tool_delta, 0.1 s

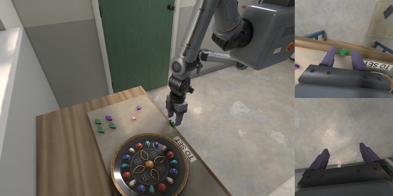R 420 833 1354, 0 100 0, -88 0 -47, 94. L 125 592 562, 0 100 0, 47 0 -88, 50. Base. Camera 1410, 0 64 77, 100 1 0

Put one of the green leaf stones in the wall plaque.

R500500500 L500500505500500500500 B500500500
